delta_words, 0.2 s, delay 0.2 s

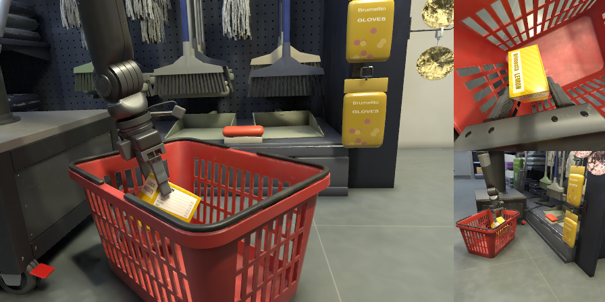R -156 232 629, 21 97 9, 56 -4 -83, 69. Camera 406, -1 25 97, 100 4 0

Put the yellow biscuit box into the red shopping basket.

R down 21 away 1 tipaway 0 open 25
